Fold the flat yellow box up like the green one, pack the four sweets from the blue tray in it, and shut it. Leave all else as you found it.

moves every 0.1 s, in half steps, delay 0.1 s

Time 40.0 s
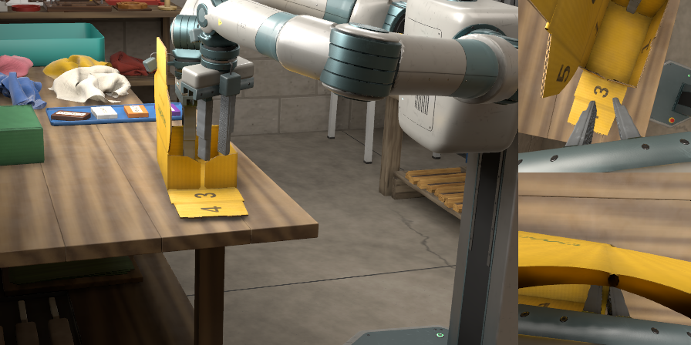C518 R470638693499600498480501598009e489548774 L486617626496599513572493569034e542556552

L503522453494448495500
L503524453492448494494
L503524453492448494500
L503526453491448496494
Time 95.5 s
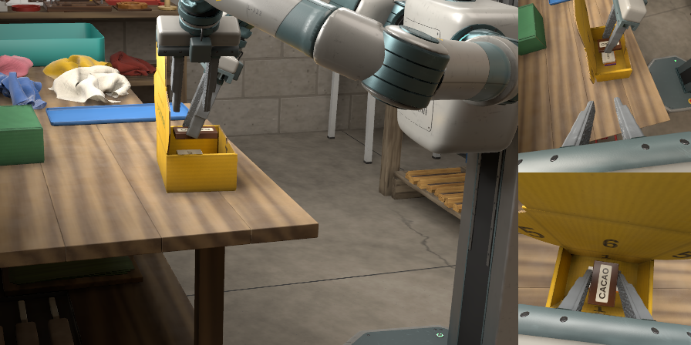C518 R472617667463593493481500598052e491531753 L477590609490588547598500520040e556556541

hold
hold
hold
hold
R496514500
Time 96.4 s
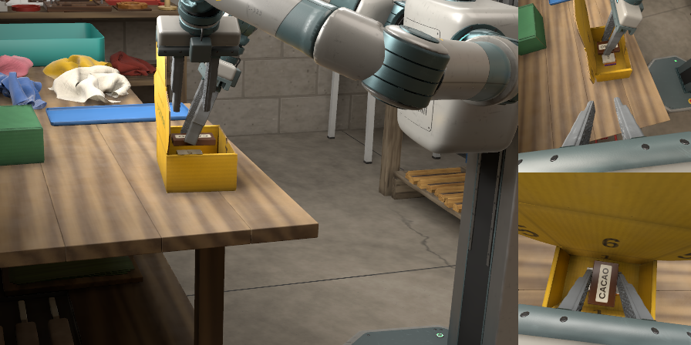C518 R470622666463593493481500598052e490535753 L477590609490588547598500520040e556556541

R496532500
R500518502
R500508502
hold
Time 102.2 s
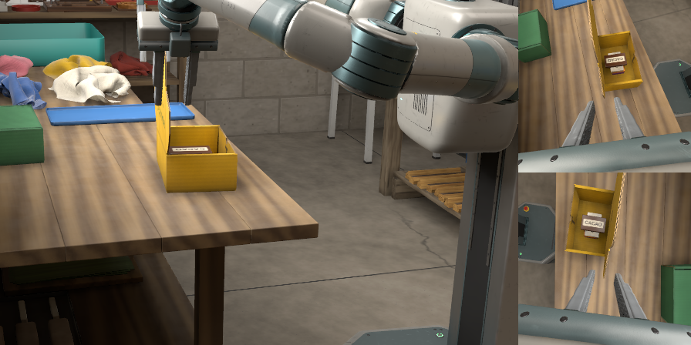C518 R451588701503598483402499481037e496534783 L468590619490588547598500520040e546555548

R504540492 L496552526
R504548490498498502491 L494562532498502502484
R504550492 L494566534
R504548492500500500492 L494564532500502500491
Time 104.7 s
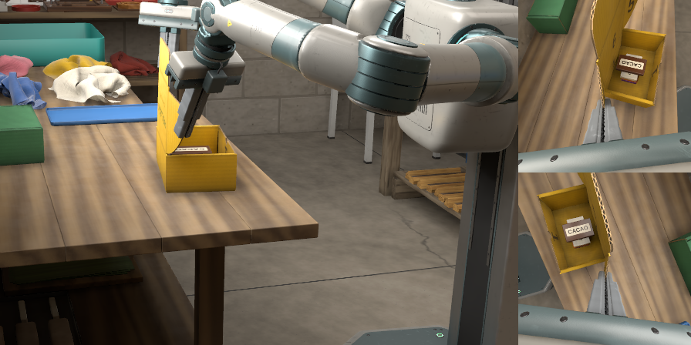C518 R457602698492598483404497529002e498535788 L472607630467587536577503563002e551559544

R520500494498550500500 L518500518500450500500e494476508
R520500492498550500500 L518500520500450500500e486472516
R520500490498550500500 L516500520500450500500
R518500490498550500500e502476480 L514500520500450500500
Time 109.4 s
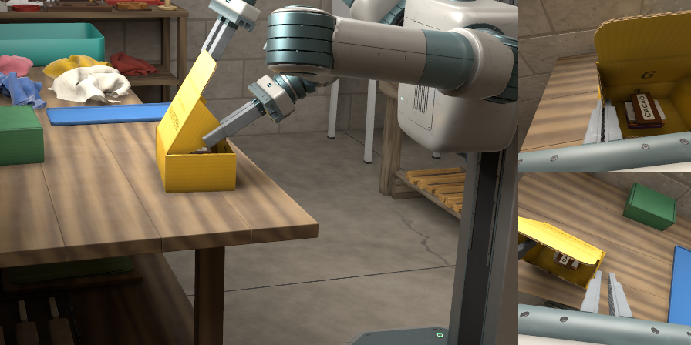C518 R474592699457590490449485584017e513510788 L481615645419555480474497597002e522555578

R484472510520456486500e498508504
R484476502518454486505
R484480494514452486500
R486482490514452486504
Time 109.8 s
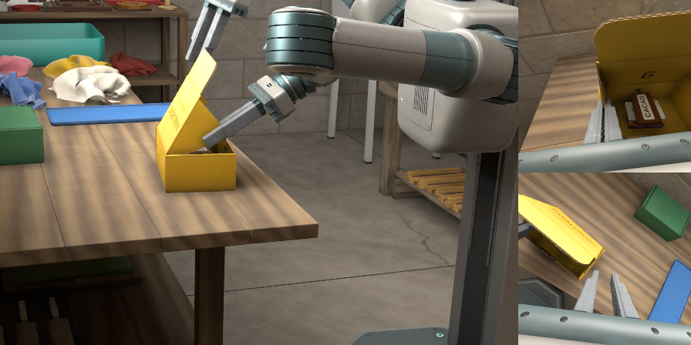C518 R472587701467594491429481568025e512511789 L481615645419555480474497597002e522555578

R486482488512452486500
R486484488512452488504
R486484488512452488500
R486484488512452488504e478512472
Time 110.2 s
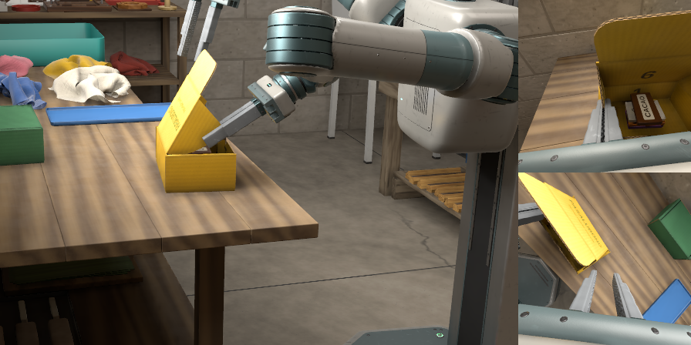C518 R469585699477597490412484545033e509515787 L481615645419555480474497597002e522555578

R486482488512452486500
R486482488512452486505
R486484490512452486500
R484482490512452488504
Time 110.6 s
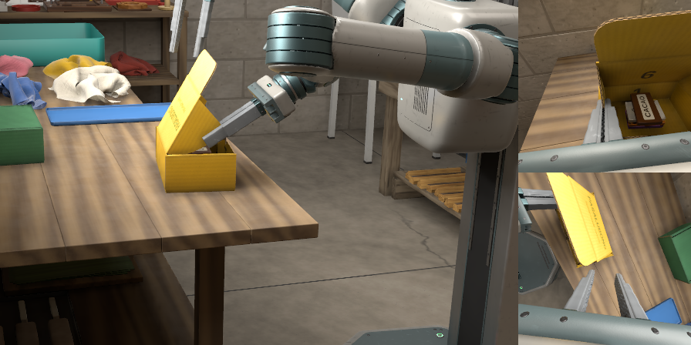C518 R466583697487599492403489520042e505516782 L481615645419555480474497597002e522555578

R486484490512454488500
R488484484512454488505
R490486476512458488500e478506440
R498488456510464490505e480500428
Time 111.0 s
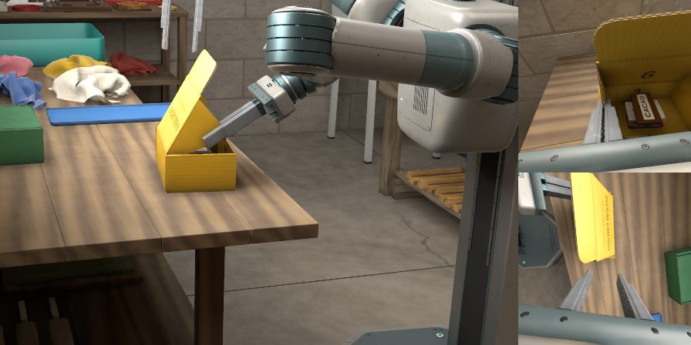C518 R464580696496600496400495494051e502518775 L481615645419555480474497597002e521555578

R508492430506474494500e482496416
R518498412504484498504e482496410
R522502404e486498410
R530508416e490498426
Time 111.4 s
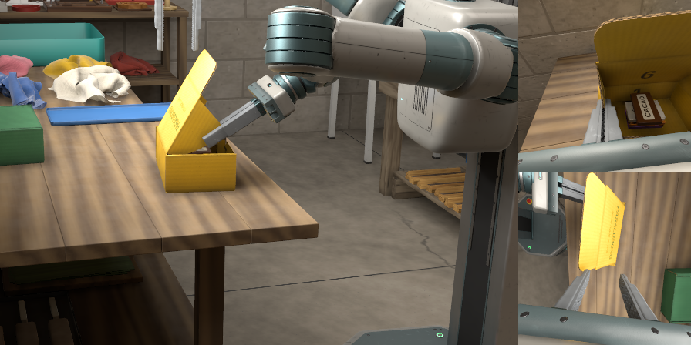C518 R465579685500600499402500480060e499517762 L481615645419555480474497597002e521555578

R538516440500500500500e494500452
R544524466
R544532488
R540542500
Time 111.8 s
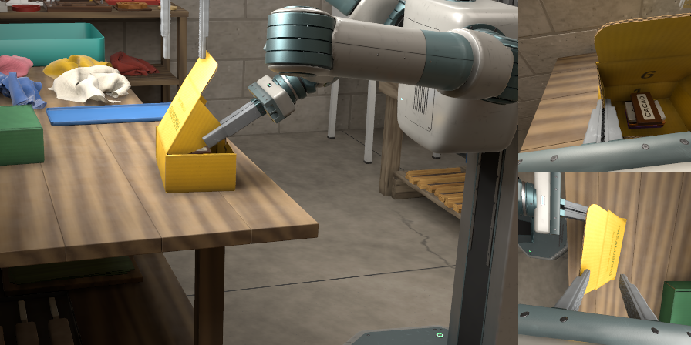C518 R470582676500600500402500479060e499517756 L481615645418554480474497597002e521555578

R534552502
R524560502500500498504
R512562500500500496500e484528502
R502560498502500490504
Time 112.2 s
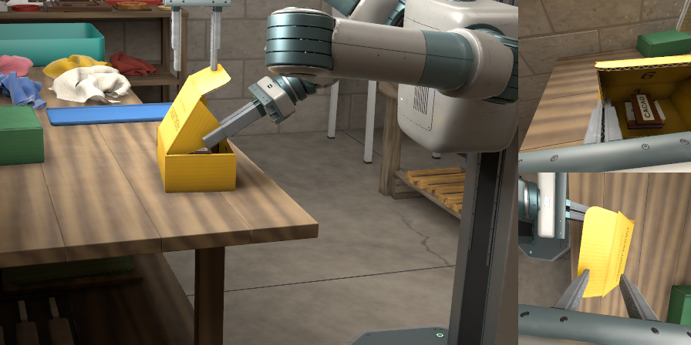C518 R475589676500600500402500479064e497520758 L481616645418554480474496597002e521555578

R492556498502502480500
R488550496504502470500 L502498500
R488546496506502462500
R488540496508500458503
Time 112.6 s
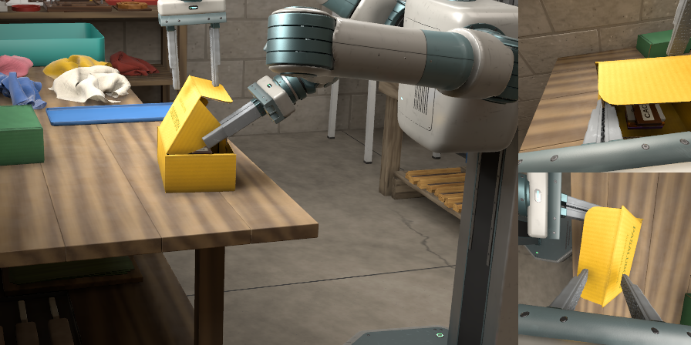C518 R474597676512599502403512480068e493527754 L481615645419555480474496597002e522555578

R492534498508500454500
R494528498506500462500
R496518500504500476500e486538462
hold
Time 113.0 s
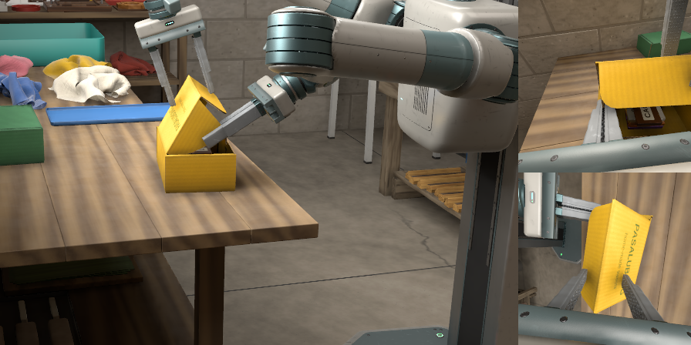C518 R473602675535594507408535481072e489537746 L481615645419555480474496597002e521555578

hold
hold
hold
L502498502498500500522
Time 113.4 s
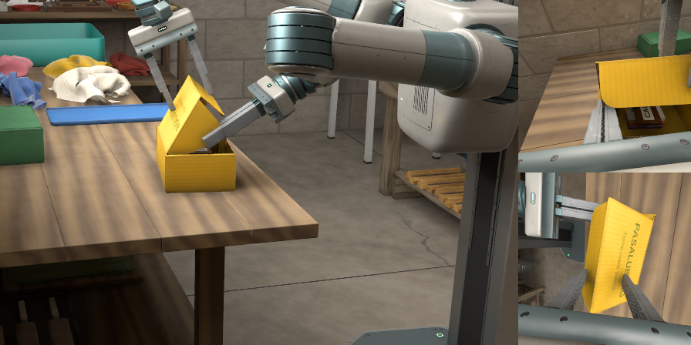C518 R472603675537592508410538481072e489537745 L481615645419555480474496597002e521555578

hold
hold
L502498500
L504498500500500498500
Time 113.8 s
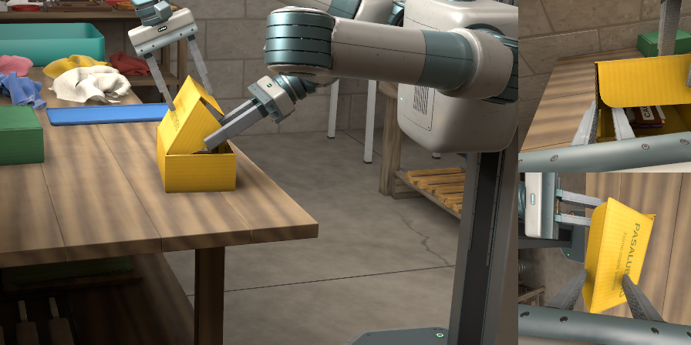C518 R472603675537592508410538481072e489537745 L481616645419554480474497597025e521555579

L512498500502502490500
L522498500504504482500
L534498500504508472500e526474466
L544498500506508464500e532468460
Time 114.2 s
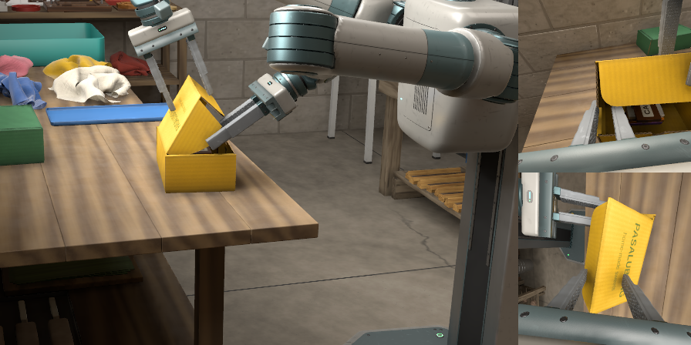C518 R472603675537592508410538481072e489537745 L483616645423561482476498597024e523553576

L552498500508508458500e536466460
L558496500510506456500
L560492484510504456500
R502502500498502504494 L560486462510502458506
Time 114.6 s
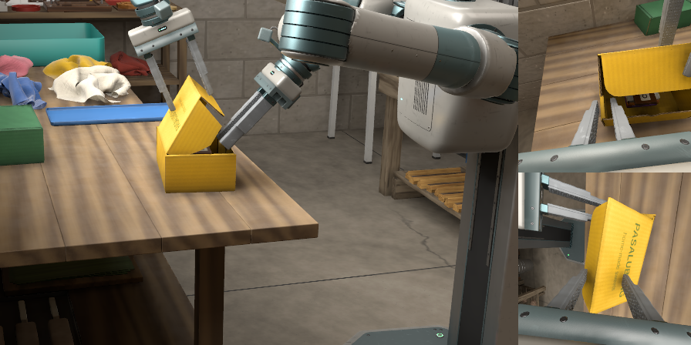C518 R472603675537592507410538481072e489537745 L492615644438577488479499598024e529548570

R506510500496504516500 L550478434508502460500
R512516500494506532490 L538470412508502460523
R516524502492504544500 L520460398508502460500
R520526504492504548493e520456556 L502450394508502458540
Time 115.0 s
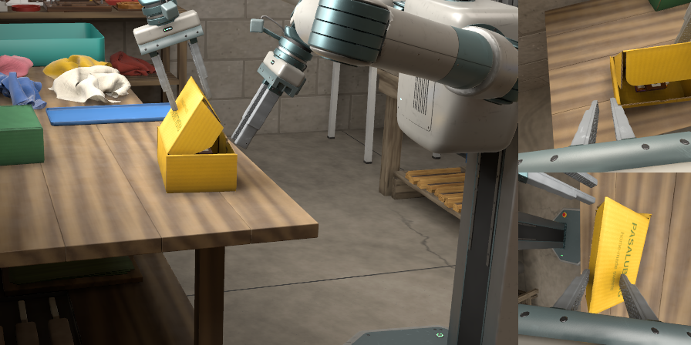C518 R473605675525597505405525482061e490533750 L498612632456589492480499598035e542546555

R518526504490502548500e522456550 L484442394506504458532
R518526504490500548496 L474440400506504458516
R518526504490500544500 L472444410506504462500
R518524504492500540500 L476450424504504468500
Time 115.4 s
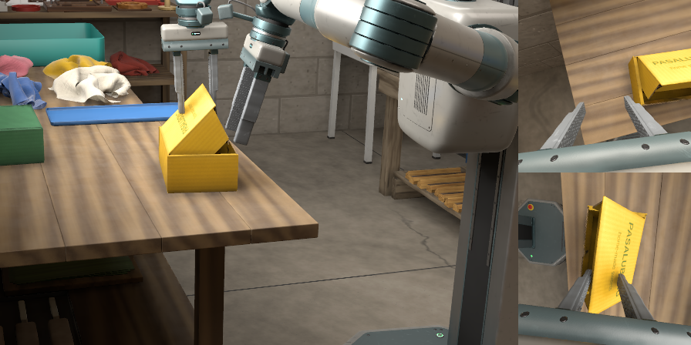C518 R476609675498600500402498482053e494526758 L495603616478597496482500598080e553545546

R518522504494500534500 L484466450502502478500
R518522504494500530500
R520522506496498522500
R520522506498498512506
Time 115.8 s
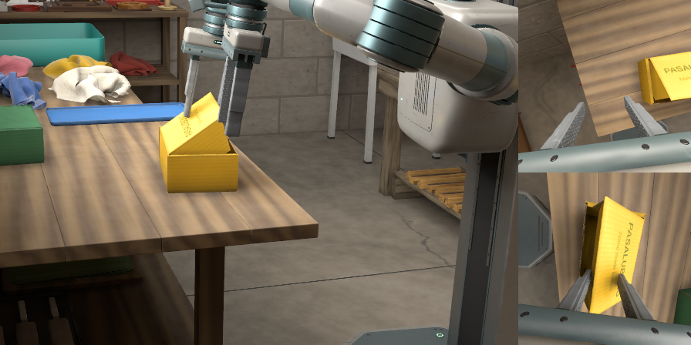C518 R478613676480598496404479483054e496522760 L493599609487599498483500598080e554544545

R522522506500500498500
R518522506502500488503
R518520506504500474500e486526494
R518518506506500466510
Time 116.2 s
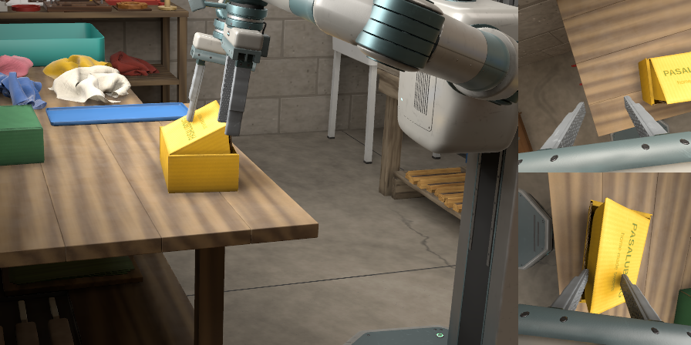C518 R481615676482598496403481482066e496523760 L493599609487599497482501598080e554544546

R520518506508500462500
R522516506508500462514
R524518506506500468500
R524518506504500476504
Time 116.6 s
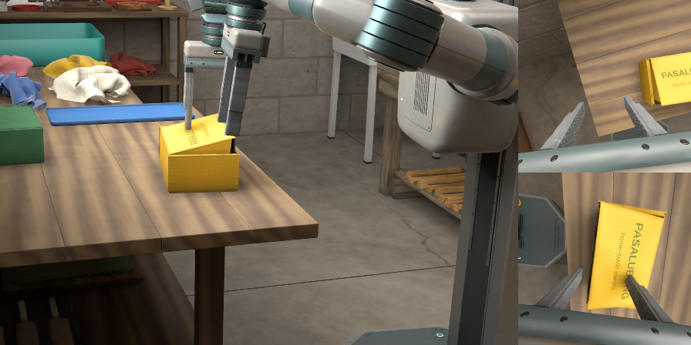C518 R484618677500600500402500482090e493528759 L493599609487599497482501598080e554544546

R522518504
R518514504
R512498504
R506482506
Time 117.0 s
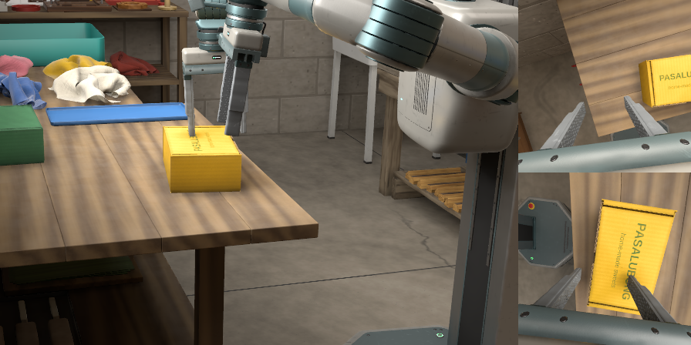C518 R486620677505600501402505482095e492530759 L493599609487599497482501598080e554544546

R500462516
R492448530500500500495
R482440556e520476554
R476440578500500504497e526474574
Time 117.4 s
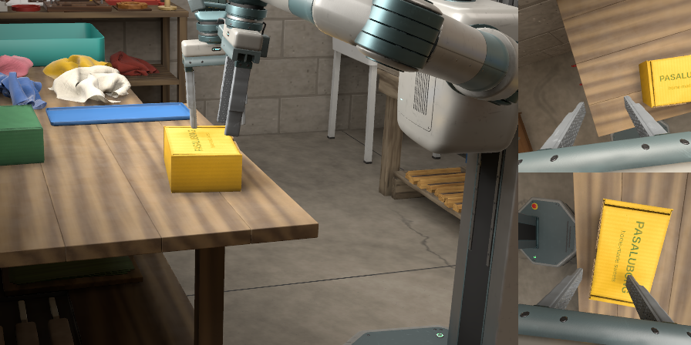C518 R485614681505600501402506482089e494528763 L493599609487599497482501598080e554544546

R468440598498500504500e530480592
R464442608498500506496e532488598
R462444612498500506500e536492602
R464446610500500506500
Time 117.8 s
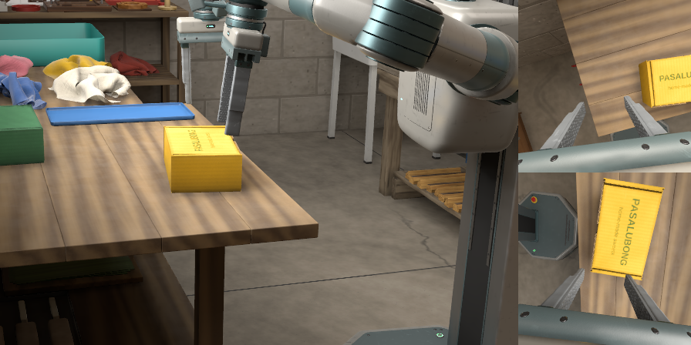C518 R480605696503600500402503482082e499525778 L493599609487599497482501598080e554544546

R468452600500500506500
R474460584
R482472556
R490484530502500502497
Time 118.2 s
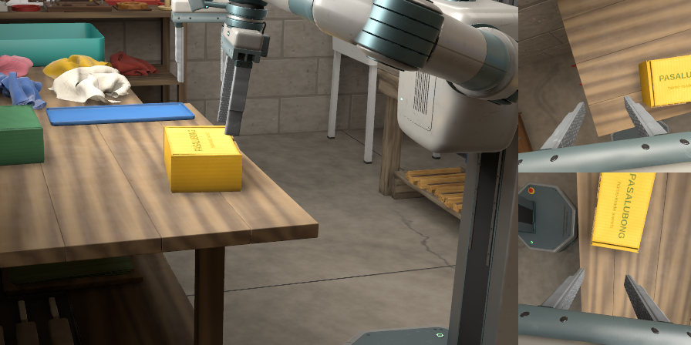C518 R475598710500600499402500482082e504525791 L493599609487599497482501598080e554544546

hold
hold
hold
hold
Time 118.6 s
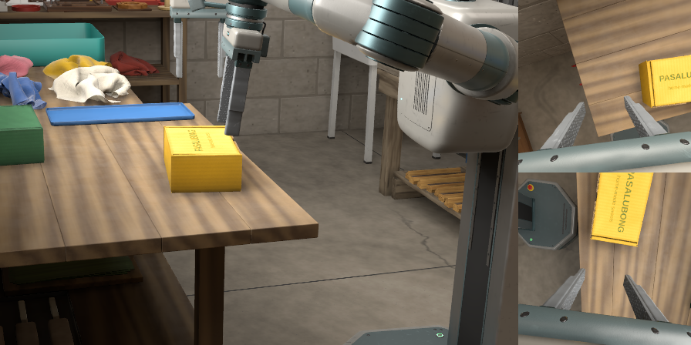C518 R474597712500600500402500482079e505525791 L493599609487599497482501598080e554544546

hold
hold
hold
hold
L502498500
hold
L502498498
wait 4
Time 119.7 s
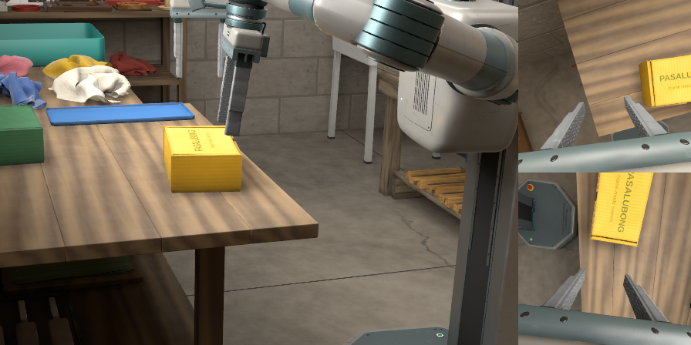C518 R474597712500600500402500482079e505525791 L493599609487599497482501598080e554544545

hold
hold
hold
hold
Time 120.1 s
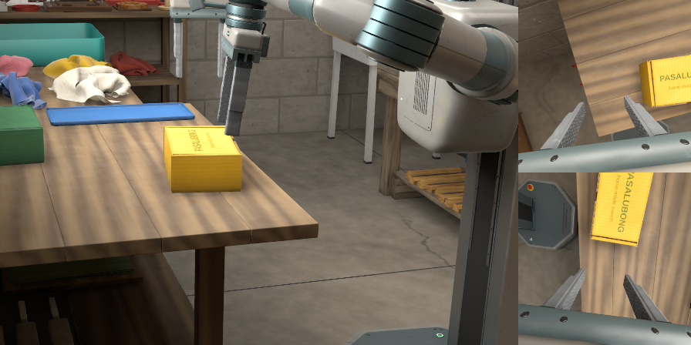C518 R474597712500600500402500482079e505525791 L493599609487599497482501598080e554544545

hold
hold
hold
hold
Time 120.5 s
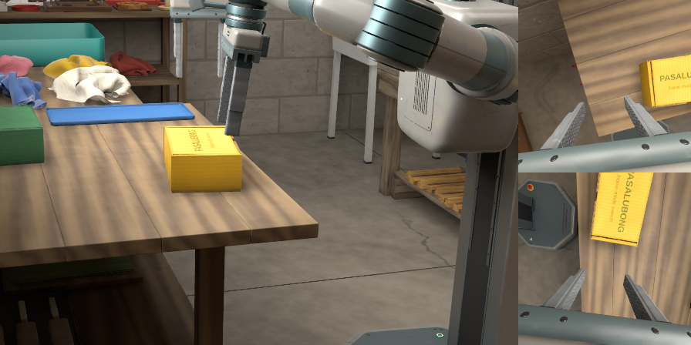C518 R474597712500600500402500482079e505525791 L493599609487599497482501598080e554544545

done
